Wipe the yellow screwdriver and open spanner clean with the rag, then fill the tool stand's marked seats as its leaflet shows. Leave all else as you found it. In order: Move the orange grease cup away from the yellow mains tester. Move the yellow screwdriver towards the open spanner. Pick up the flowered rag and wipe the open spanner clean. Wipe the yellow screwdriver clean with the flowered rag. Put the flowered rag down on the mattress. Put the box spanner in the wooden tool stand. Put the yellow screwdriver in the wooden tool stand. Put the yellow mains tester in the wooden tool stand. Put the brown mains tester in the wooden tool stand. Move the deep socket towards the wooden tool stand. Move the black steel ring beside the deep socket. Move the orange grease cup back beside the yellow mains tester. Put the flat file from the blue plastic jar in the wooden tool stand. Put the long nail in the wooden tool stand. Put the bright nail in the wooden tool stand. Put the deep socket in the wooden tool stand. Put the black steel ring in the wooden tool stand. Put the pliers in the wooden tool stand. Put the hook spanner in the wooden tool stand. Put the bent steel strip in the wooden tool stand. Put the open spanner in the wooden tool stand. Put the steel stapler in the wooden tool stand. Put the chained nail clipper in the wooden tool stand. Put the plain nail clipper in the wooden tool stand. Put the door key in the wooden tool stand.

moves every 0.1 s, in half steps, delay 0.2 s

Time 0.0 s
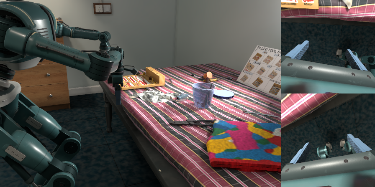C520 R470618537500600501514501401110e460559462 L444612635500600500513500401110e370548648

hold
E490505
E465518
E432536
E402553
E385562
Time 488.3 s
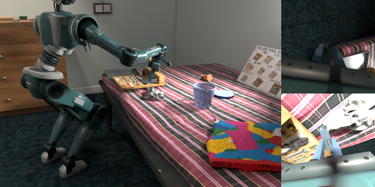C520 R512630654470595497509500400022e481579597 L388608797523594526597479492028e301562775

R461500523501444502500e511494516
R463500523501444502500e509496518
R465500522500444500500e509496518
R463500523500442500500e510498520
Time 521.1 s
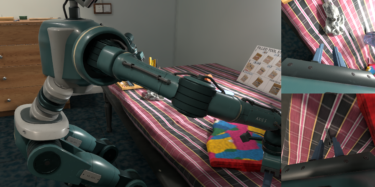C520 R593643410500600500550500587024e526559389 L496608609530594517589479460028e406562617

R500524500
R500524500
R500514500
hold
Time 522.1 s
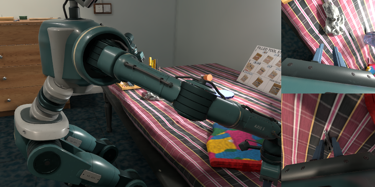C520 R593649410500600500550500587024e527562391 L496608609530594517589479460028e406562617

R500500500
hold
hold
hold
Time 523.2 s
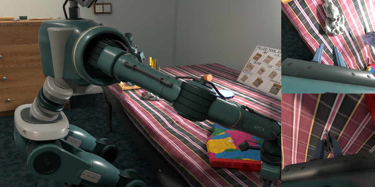C520 R593649410500600500550500587015e527562391 L496608609530594517589479460028e406562617

hold
hold
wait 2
R500466500
R499430506500502502500
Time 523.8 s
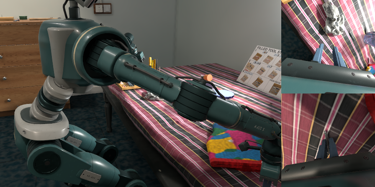C520 R593649410500600500550500587009e527562391 L496608609530594517589479460028e406562617

R493412532500514502500
R483414561500528502500
R474432586500536500500
R467456604500540500500
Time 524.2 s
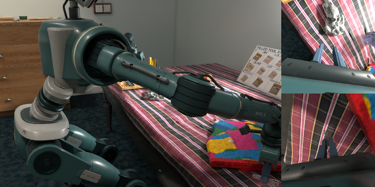C520 R591634415500600500556500583009e526557388 L496608609530594517589479460028e406562617

R464480615502542502500
R463494621502544502500e529508535
R461500623500544500500e534508543
R461500623500544500500
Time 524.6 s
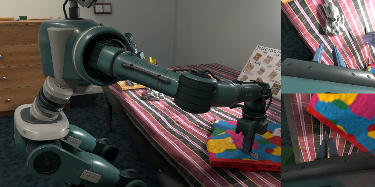C520 R583626441500600500581500559009e529556391 L496608609530594517589479460028e406562617

R461500623502544500500
R463500623502542500500
R461500623500542502500
R461500623500544502500e535516585
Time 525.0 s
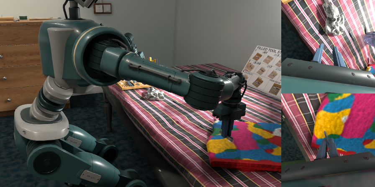C520 R575626468500600500596500530009e537560404 L496608609530594517589479460028e406562617

R463500623500544500500e530512589
R463500623500542500500
R461502621500542500500
R463500623502544498500
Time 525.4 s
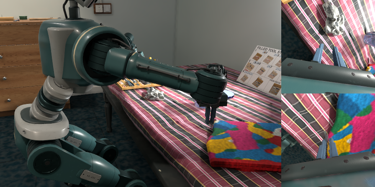C520 R566626496500600500600500497009e543564425 L496608609530594517589479460028e406563617

R461500623502544500500
R464498613500540500500e495508606
R478498568500524500500e496496566
R494500522e498498520
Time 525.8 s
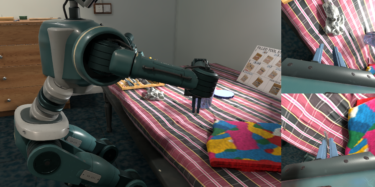C520 R559626519499600500595501469009e544567443 L496608609530594517589479460028e406562617

hold
R500500498
hold
B500503503
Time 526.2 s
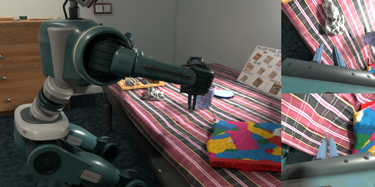C520 R557626525500600500593500463009e544567451 L496608609530594517589479460028e406562617

B500507507
B500513512
B500518517
B500523522
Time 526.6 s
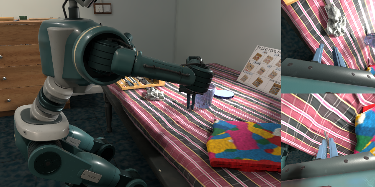C520 R555626528500600500593500464009e543567453 L493608611530594517590479461028e404562618

B499527526
B499530528
B499532531
B499534533
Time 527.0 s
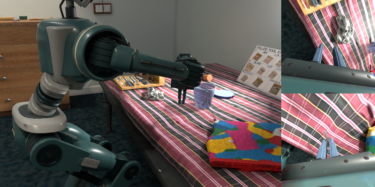C520 R545626549500600500596500472009e539567474 L476608627528594520593479469028e386562626

B499536534
B499536534
B499535534
B499534533
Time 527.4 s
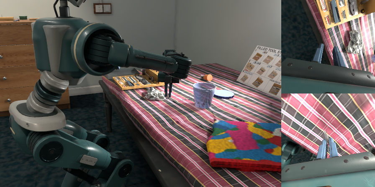C520 R530626574500600500598500482009e531567499 L453608644526594522595479478028e364562634

R500500500 B500532531
B500529528
B499525525
B499521521
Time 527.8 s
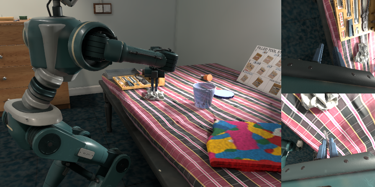C520 R513626595500600500600500492009e522567521 L430608658524594525597479488028e342562639

B500517516
B500512511
B500507507
B502504504
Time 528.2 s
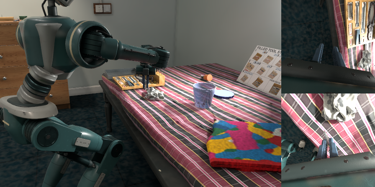C520 R504626606500600500600500496009e517567531 L418608664523594526597479492028e332562641

B507505509
R500500500500502500500 B515512519
R499500502 B523520531
B531526540
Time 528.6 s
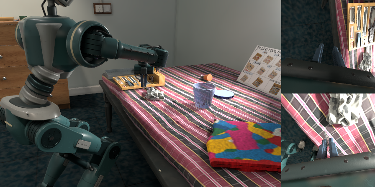C520 R501626614500600501600500499009e516567540 L413607669521594527598479496028e327562643

B536531547
B539534551
B539535552
B538534551
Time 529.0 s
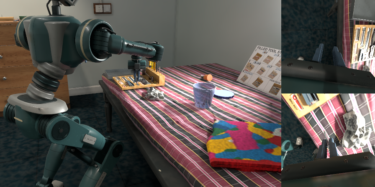C520 R487626647500600500599500513009e512567576 L393608690518594529597479510028e311562652

B535531548
B530526541
B524520532
B517514522
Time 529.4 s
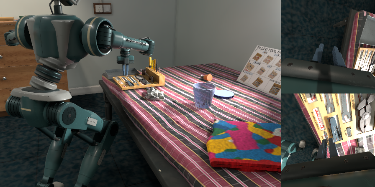C520 R470626677500600500597500526009e506567606 L371608706514594531595479522028e297562657

B508507511
hold
hold
hold
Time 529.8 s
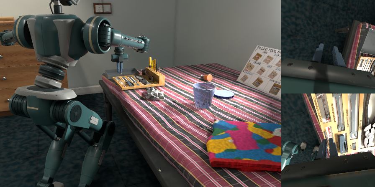C520 R462626688500600500595500531009e500567624 L361608712512594532594479528028e287562660

hold
hold
R506524494
R511548489
R510552493500502500500
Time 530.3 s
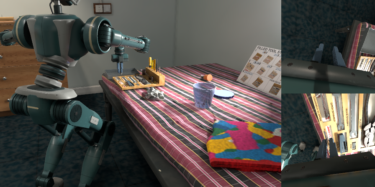C520 R462626688500600500595500531009e500568623 L361608712512594532594479527028e288562660

R504538499
R500522500
hold
hold
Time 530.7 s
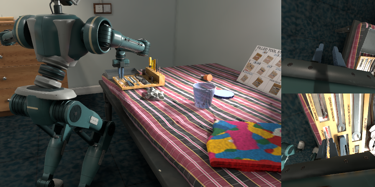C520 R464636687500600500595500530009e500572621 L361608712512594532594479528028e288562660

hold
R501512499500498500500
R503524500
R501524501500498500500
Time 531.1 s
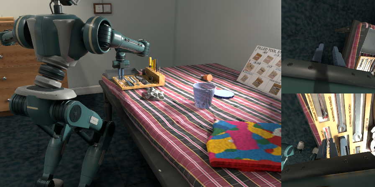C520 R464637687500600500595500531009e499572621 L361608712512594532594479527028e288562660

R500518500
hold
hold
hold
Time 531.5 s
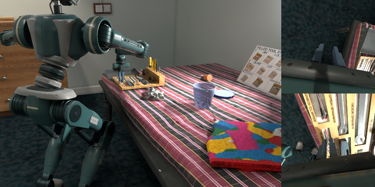C520 R464642687500600500595500532009e499574621 L361608712512594532594479528028e288562660

hold
R500502500
R500506500
R500510500
R500510500
R500512500
